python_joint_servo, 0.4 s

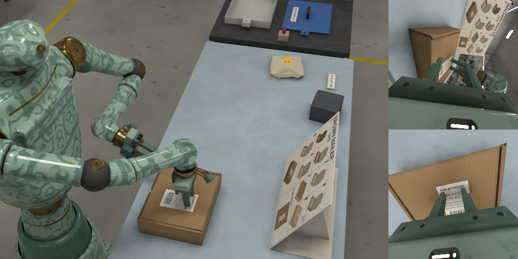R joints 81 -11 -95 45 -128 90 28, 537 67 85, 6 1 -100, 6 -100 -1, 36. L joints 41 51 -96 137 -5 -104 36, 382 167 130, 93 -6 -37, 37 -2 93, 50. Torso joints 358. Base. Camera 924 -977 1366, -25 71 -66, 95 32 -1
right.servo_j([1.415, -0.189, -1.664, 0.780, -2.236, 1.572, 0.487])
right.gripper.move(0.036)
left.servo_j([0.715, 0.883, -1.672, 2.400, -0.091, -1.820, 0.633])
left.gripper.move(0.050)
torso.move(0.358)
base.move(0.000, 0.000, 0.000)

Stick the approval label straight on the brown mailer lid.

right.servo_j([1.423, -0.154, -1.669, 0.872, -2.246, 1.587, 0.540])
left.servo_j([0.715, 0.883, -1.672, 2.399, -0.091, -1.819, 0.633])
